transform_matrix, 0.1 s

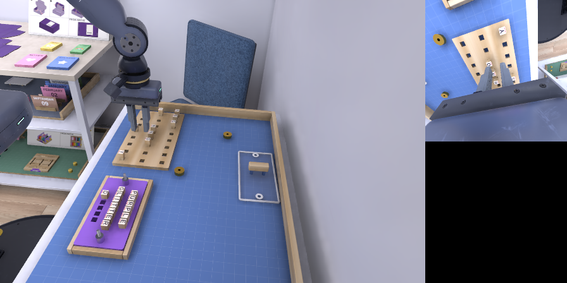R 475 113 82, 0 -1 -100, -100 0 0, 21. Base. Camera 689 -509 518, -4 80 -60, 100 8 5
matrix: 0.005 -1.000 -0.001 0.475 -1.000 -0.005 -0.009 0.113 0.009 0.001 -1.000 0.082; gripper: 0.021
base: 0.000 0.000 0.000

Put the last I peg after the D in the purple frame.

matrix: 0.005 -1.000 -0.001 0.481 -1.000 -0.005 -0.004 0.163 0.004 0.001 -1.000 0.082
